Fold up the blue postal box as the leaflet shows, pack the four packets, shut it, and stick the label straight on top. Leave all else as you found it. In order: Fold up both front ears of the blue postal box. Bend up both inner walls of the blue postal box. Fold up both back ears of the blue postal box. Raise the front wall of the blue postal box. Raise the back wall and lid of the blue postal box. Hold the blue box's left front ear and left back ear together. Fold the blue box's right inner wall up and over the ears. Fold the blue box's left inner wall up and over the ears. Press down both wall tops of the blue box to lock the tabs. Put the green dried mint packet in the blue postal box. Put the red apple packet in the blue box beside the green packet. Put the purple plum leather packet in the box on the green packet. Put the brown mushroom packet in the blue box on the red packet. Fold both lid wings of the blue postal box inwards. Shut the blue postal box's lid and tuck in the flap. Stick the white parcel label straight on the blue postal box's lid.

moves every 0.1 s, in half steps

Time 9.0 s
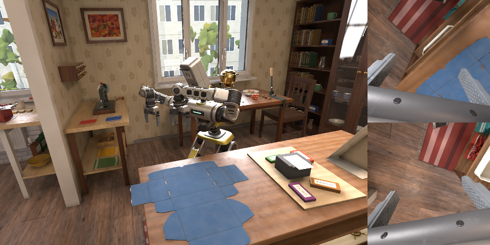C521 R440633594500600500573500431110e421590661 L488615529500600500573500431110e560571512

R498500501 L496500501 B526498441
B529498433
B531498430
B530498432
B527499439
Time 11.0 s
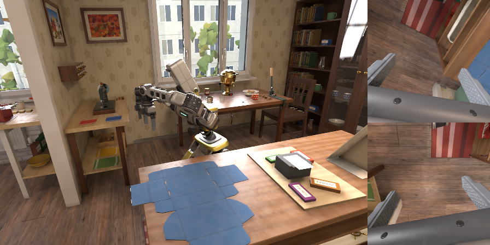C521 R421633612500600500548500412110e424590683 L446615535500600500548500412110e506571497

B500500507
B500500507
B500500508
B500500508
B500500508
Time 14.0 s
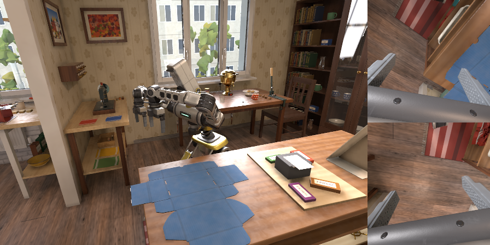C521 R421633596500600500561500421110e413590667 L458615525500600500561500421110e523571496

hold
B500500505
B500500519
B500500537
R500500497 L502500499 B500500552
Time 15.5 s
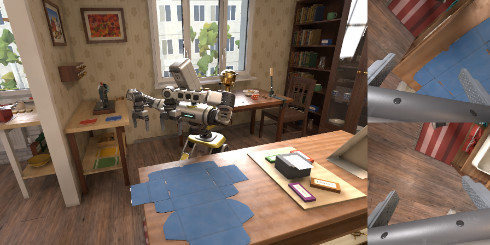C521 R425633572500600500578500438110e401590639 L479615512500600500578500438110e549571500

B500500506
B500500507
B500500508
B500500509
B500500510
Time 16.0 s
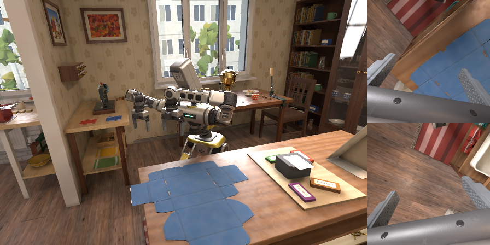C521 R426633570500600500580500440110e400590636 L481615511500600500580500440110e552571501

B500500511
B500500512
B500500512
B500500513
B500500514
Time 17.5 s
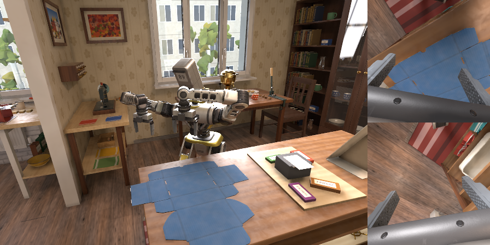C521 R433633554500600500589500454110e396590615 L497615506500600500589500454110e568571507

B500500518
B500500519
B500500519
B500500518
B500500518
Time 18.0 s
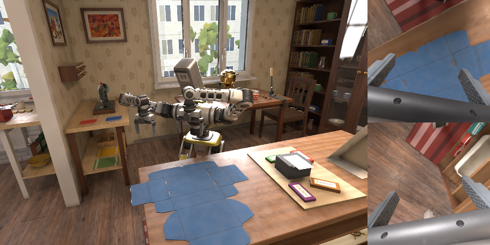C521 R437633548500600500592500461110e396590607 L505615504500600500592500461110e575571511

B500500518
B500500518
B500500517
B500500516
B500500516
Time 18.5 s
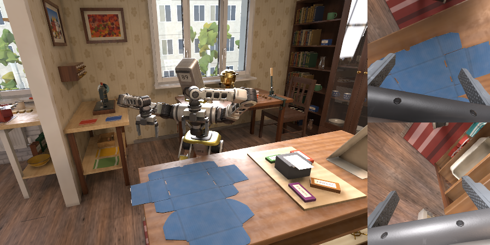C521 R441633543500600500594500467110e396590598 L511615503500600500594500467110e581571514

B500500516
B500500516
B500500515
B500500514
B500500513
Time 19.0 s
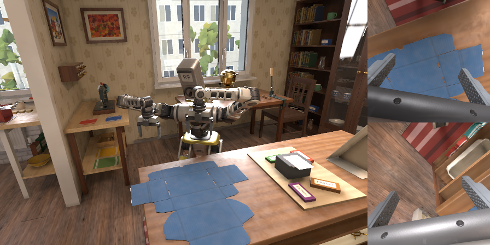C521 R444633538500600500596500472110e396590591 L517615503500600500596500472110e586571518

B500500513
B500500512
B500500511
B500500510
B500500509
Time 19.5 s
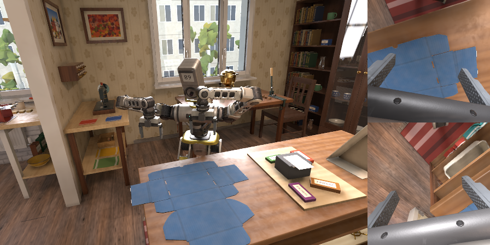C521 R447633535500600500597500476110e397590586 L521615503500600500597500476110e590571521

B500500508
B500500508
B500500507
B500500505
B500500504
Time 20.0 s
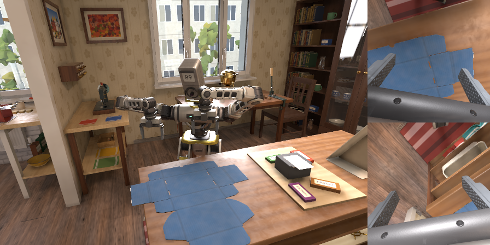C521 R449633533500600500598500479110e397590583 L523615503500600500598500479110e592571523

B500500503
B500500503
hold
B500500505
B500500516
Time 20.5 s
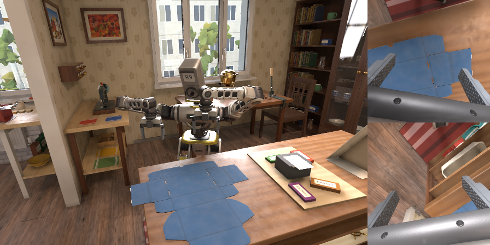C521 R450633532500600500598500480110e397590581 L525615503500600500598500480110e593571524

B500500534
R502500499 L504500499 B500500551
B500500561
R502500499 B500500565
B500500563
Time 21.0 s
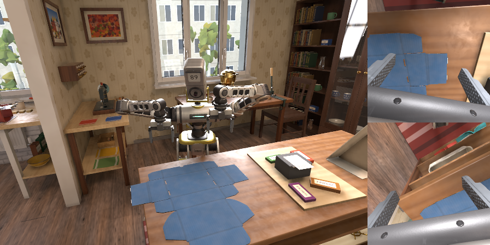C521 R466633519500600500600500501110e404590559 L546615506500600500600500501110e607571538

B500500556
B500500543
B500500526
L497500500
R497500500
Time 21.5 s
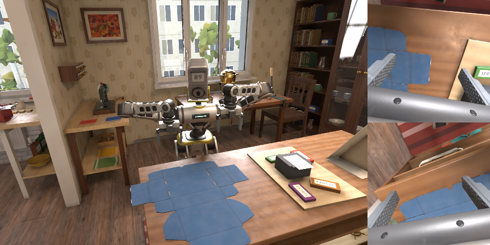C521 R476633514500600500599500512110e411590543 L556615509500600500599500512110e615571550

hold
hold
hold
R500498500 L500498500
R500488500e500488500 L500488500e500488500
R500474500e500472500 L500474500e500472500
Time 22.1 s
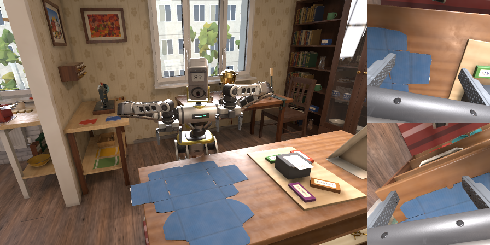C521 R475632514500600500599500511110e411589544 L556614509500600500599500511110e614571550

R500460500e500460500 L500460500e500460500
R500450500e502456499 L500450500e498456501
R500446500e502454499 L500446500e498456501
R500452500e500456500 L500452500e500456500
R500456500e500456500 L500458500e500456500
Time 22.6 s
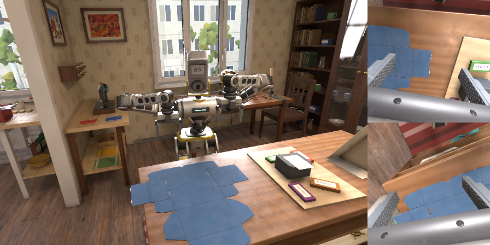C521 R475620514500600500599500512110e411577544 L556602509500600500599500511110e614559550

R500458500e500456500 L500458500e500456500
R500458500e500456500 L500458500e500458500
R500460500e500458500 L500458500e500458500
R500460500e500458500 L500458500e500458500
R500464500e500460500 L500464500e502460499
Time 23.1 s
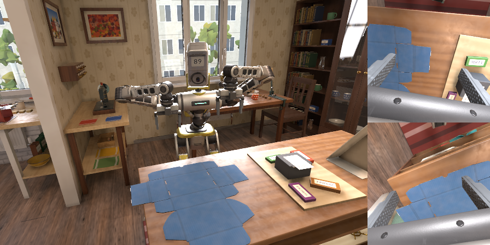C521 R475609514500600500599500512110e411566544 L556591509500600500599500511110e614547550

R500476500e497468500 L500478500e503468498
hold
hold
hold
hold
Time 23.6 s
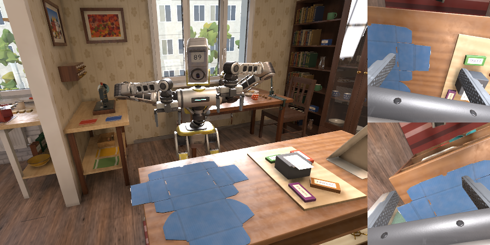C521 R475605514500600500599500511110e411562543 L556587509500600500599500512110e614544550

hold
R536490497512526467460 L466492489506474533460
R569478491527550433460 L431482478512446564460
R585458482534562420473 L417468471521434575461
R583440473537564420500e478528517 L414456471528434577500e523530497
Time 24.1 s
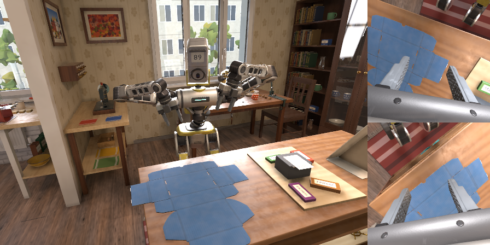C521 R485602512531595509595470487065e407567545 L547584506471596502589527536066e618549549

R574422462541564422500 L417442466534436575500
R565408449544564423500 L427434458540436573500
R546400436548562425500 L436426451548438571500
R528396422552562426500 L448422447554440572500
R508396410554560427500 L460422440558442571500
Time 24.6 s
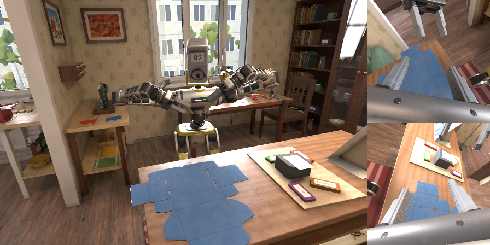C521 R501579500587549502534441427066e404573548 L527568495418557496525543587066e622556547

R489400402557558427500e492512509 L474422434563446570500e508522494
R470408394560556427500 L486428427566450568500e503516495
R451420386561556429500 L498438420567450567500
R427444372557560433500 L513454406567448567500
R404464362552566436500 L527468395565446566500
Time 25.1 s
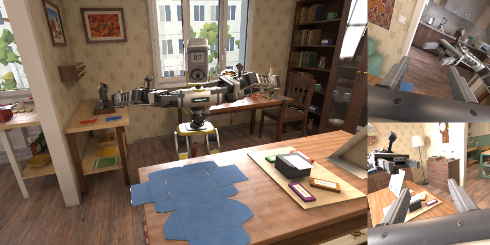C521 R492555468590493457457498410066e403577549 L523548473406504465465474590066e623561544

R383484361547570437500 L539484391563446567500
R369498369543570438500 L547498392562446569500
R357514383539570436500 L555514398560448573500
R351526401535570434500 L559524410555448576500
R350538422531570433500 L566534423552450579500
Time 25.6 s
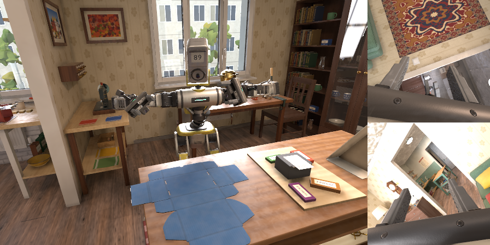C521 R458555436537481409432560459066e403580548 L537549446440484422473412539066e620569539

R359544443527566431500 L565544437549452581500
R389562465530554428500 L551562455553460580500
R424582481535540422500 L530582474559470581500
R451598493538532419500 L514598489563476580500
R467610500539532421500 L504614499566476581500
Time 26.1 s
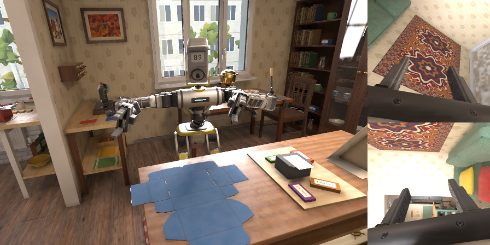C521 R432574427487505401481598508066e405584544 L548568435477503403540409488066e614586533

R481620512542534421500 L494624515568472577500
R496626524545534424500 L486632531571468571500e470542488
R509628541550538428500 L481636550573462564500e469536489
R522628554552540431500 L475638568577458559500e464540490
R537626570556542436500 L468636589580456554500e460544491
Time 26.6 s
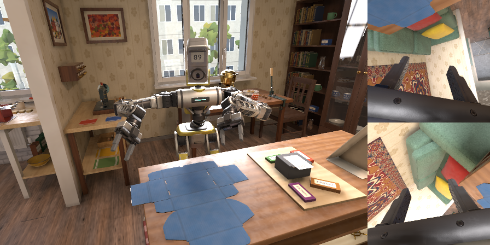C521 R431604434477553418548579538066e408586540 L545599444489549414588464468066e606598529

R549620586561542439500 L466630608583452547500e459546494
R563606603568542444500e515506480 L464618632586448535500e455544495
R571590617573544450500e515506480 L463604654588448525500e456540496
R578570629578542457500e517508479 L465582670590448514500e471514495
R576550629576536464500 L473560666584454503500e488490494
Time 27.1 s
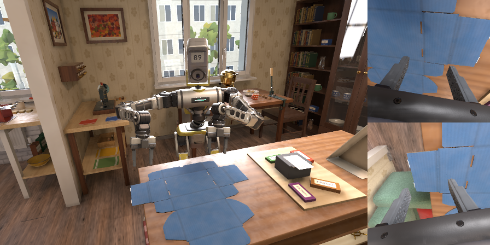C521 R448634464497598480593510535066e411589535 L535633483493597476599511512066e596609528

R550522583550522479500 L486530605554470498500e496484495
R519506531 L495510539e500490497
hold
hold
hold
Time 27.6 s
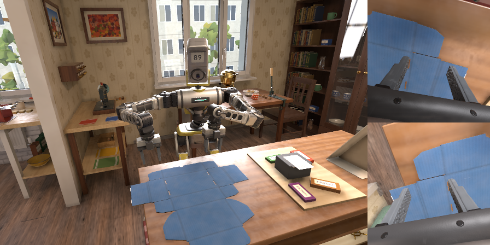C521 R455637475505600502596495527066e413590534 L533637496495600498596505527066e596606528

hold
R499538498 L499538498e512498503
R497578500 L499576498e522496506
R497596500 L500594500e517514509
R497588500 L500588500e506530511
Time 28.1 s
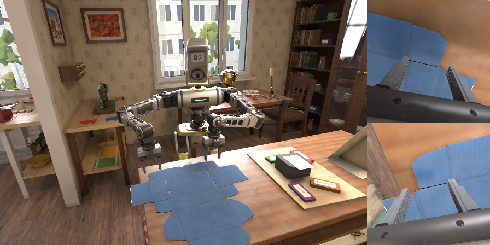C521 R454652475505600502596495527066e413594534 L532652496495600498596505526066e599607529

R500570500 L500572500e500532510
R500550500 L500550500
R500526500 L500526500
hold
L500508500
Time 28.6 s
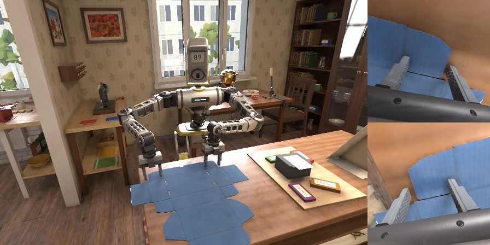C521 R454660474505600501596495527065e413598534 L532660496495600498596505527066e599612530

hold
R500506500 L499506498
R507502502 L493502498
R514500504 L485498497
R517498505 L481496495
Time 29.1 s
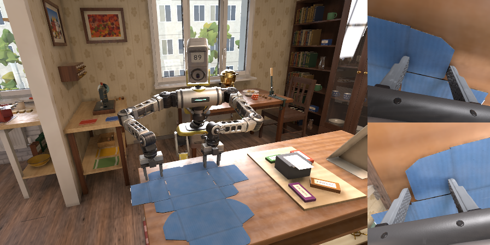C521 R456660475504600501596496527066e414598534 L531660496496600499596504527066e597612530

R516498508 L488498497
R520498522500504497500 L505498509500504503500
R532498541500506497500 L519498521500508503500
R543498561500508497500 L530496532500510503500
R548498571500510497500 L538498539500512503500
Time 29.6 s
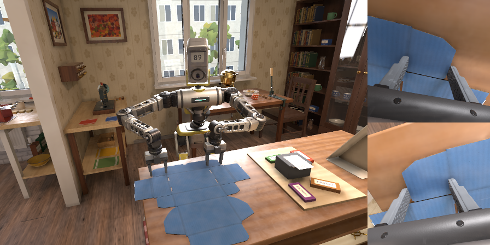C521 R460660482504600501597496522067e411598536 L535660499496600499597504523068e602612531

R551498577502512496500 L541498542500514503500
R551498575502512496500 L541498542500514503500
R546500565502510496500 L534498537500512503500
R539500553500508497500 L525498529500508503500
R526498533 L511498517500506503500
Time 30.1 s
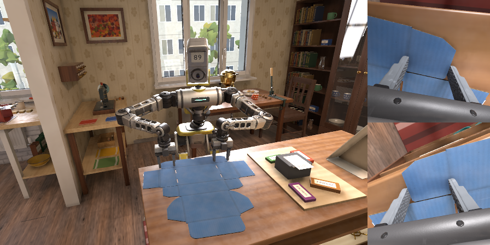C521 R470660500504600500599496512067e409599540 L546660509496600499599504513068e614613538

R513498513502502496500 L499498506
R502500503 L498498501
R496500501 L504498502
R496498501 L504498502
hold
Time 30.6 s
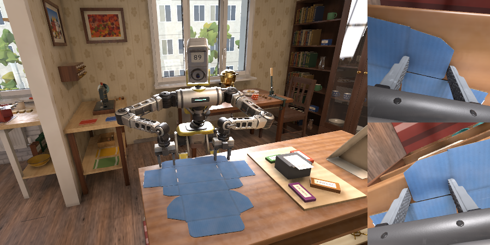C521 R471660501505600501599495511066e408599541 L548660510495600499599505511066e616613539

R499500498
hold
hold
R502500499 L497500500
R503502498 L493502498
R506502498 L489502496
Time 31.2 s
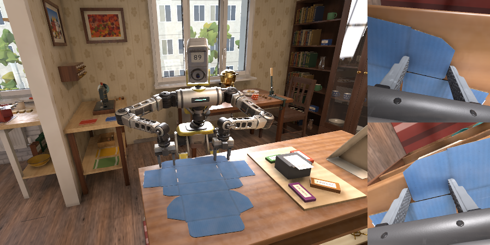C521 R471660501505600501599494511066e408599541 L547660510495600499599505511066e616613539

R510502500 L488500497
R511500501 L488500497
R511502501 L489498499
R511510501 L487492500500500503500
R511520501 L487484500500500500500e491486489
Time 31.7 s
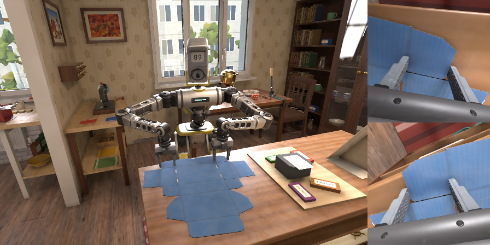C521 R471660501504600501599496511067e409599540 L547660509497600499599503512068e614613538

R510522503 L484478500501502494500
L482476499501502494500
L478472497502500496500
L473468498500500497500
L465466497e473470478
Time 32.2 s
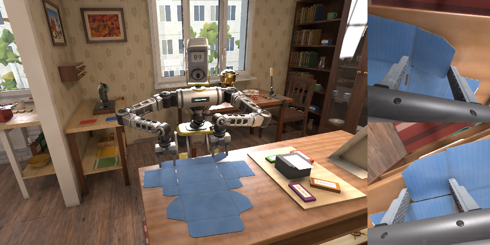C521 R471661501503600500599497511067e409599540 L545652509505600500599495512068e609608533

L458468495e476462479
L449472494e466470479
L442478494500502510488
L435486492499502524500
L434496493496500541471
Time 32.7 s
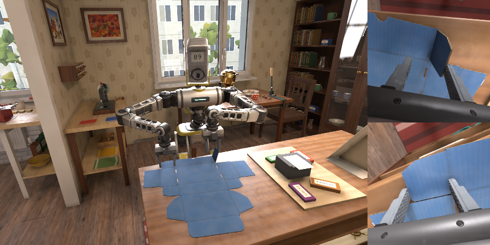C521 R471661501503600500599497511067e409599540 L535643508503600500599497511057e601601528

R510522503502498496500 L444518493495500549500
L455534495497500551493
L466546496497500548500
L469542493495500545500
L476538496494500541500
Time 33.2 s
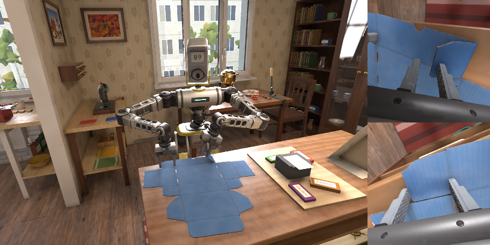C521 R471661501503600500599497511068e409599540 L522649507463593496592537511030e609615536

L485536497496500537500
L492532496497500522500
R510520503 L498528497
R511510501 L499520498
R511500501
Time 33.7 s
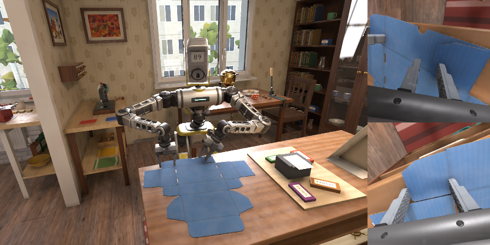C521 R471660501503600500599497511068e409599540 L519655507444583493582556509029e614622542

R511492501500498497500
R511486501498498501500
R514480502499498506500
R517476502499498506500e514488482
R521472501499500506500e512484480
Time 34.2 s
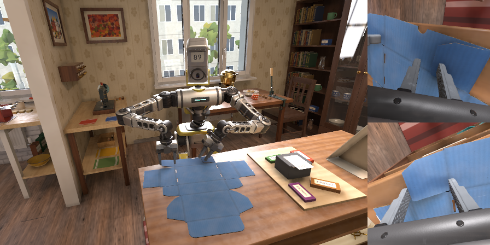C521 R471656501498600500599502511067e410598538 L519655507444583493582556509029e614622542

R525470503500500503500
R534468504
R542468505
R551472506502498496500
R559478507502498493489
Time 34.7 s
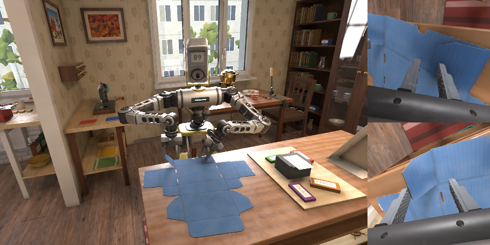C521 R478646502494600499599506511067e416594531 L519655507444583493582556509029e614622542

R565488508503498478500
R566498507505498458475
R556520507508500448500
R545524503505500448492
R535530503506500452500
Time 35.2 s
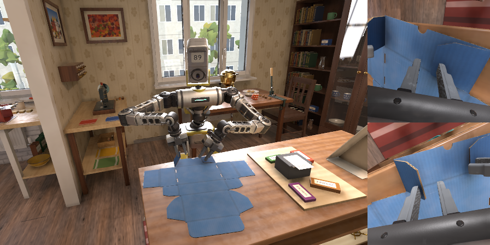C521 R493646504526597503596474511030e414598533 L519655507444583493582556509029e614622542

R530538502505500455500
R523540500505500461500
R516536500504500466500
R507526499501500479500
R502516499501500492500
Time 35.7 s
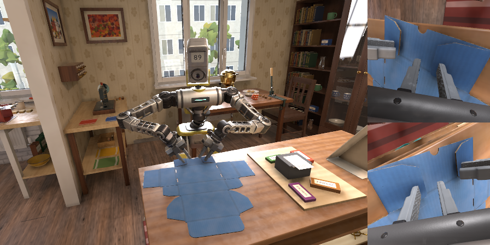C521 R498655504555583506583445510030e409605542 L519655507444583493582556509029e614622542

hold
R496500498501500504500 L503510498502500496500
R476464496497500522500 L523470500504500479500e495458474
R452424487495500542500 L549426497505500458500
R444412458494500551500e527444453 L563406473505500451500
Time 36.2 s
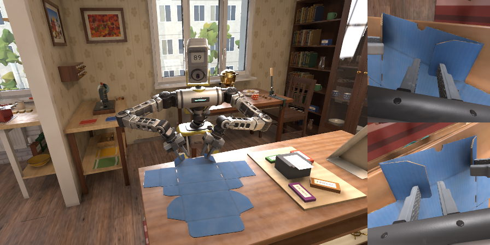C521 R493647503543590505590457511030e409601540 L524648506457590495590543510030e613614537

R442430429494500551540 L572422446506500449540
R432464416496500544540 L586458435507500457540
R417496423498500532540 L598494443504500466540
R403526434499500521537 L611526456501500479529
R390544441497500515500 L619544467502500486500
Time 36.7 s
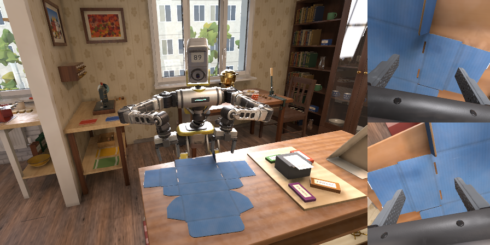C521 R473641484511599502599489512100e415594532 L548640493489599499599511511100e613600533

R385552448497500512500 L624552474501500489500
R393548452499500511500 L614548477500500490500
R431530470e493500508 L570530486499500493500
R476510489 L525512496
hold
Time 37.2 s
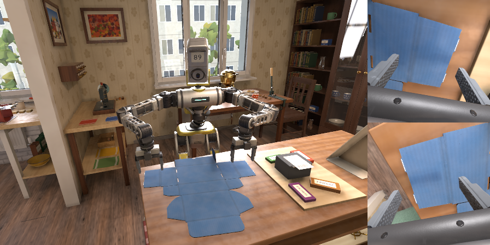C521 R452650474504600501599496512100e412595535 L571650488496600499599504511100e623603540

hold
R500500500498500501500 L499500498
hold
R501518502 L500516497
R503548500500502500500 L502546496
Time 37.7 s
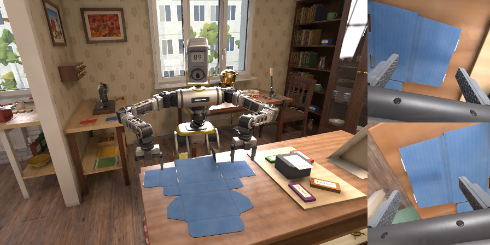C521 R452650474504600500599496512100e412596535 L571650488496600499599504511100e622603540

R503558500 L503558498e497520502
R503542500 L502544499e500510503
R506522501 L496522498
R511508501 L489508499
R516502500 L483502498
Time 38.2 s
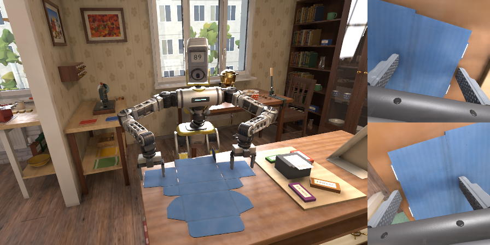C521 R454660475503600500599497511100e413599535 L570660487496600499599504511100e621606540

R517500502 L484500500
R511500501 L487500500
R511500501
R511506501 L489496499501502502500
R511516501 L489488499500502500500
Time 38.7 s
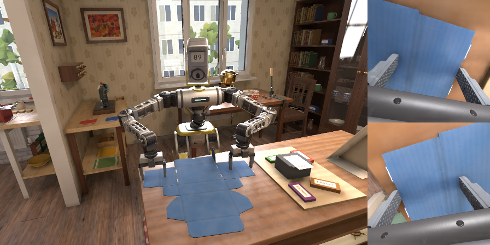C521 R455660475502600500599498511101e414599534 L569660487498600499599502512101e620606539

R511520501 L487480500500502497500
L484476500500502497500
R510520503 L480472498502500496500
L475468497500500497500
L468466498500502500500
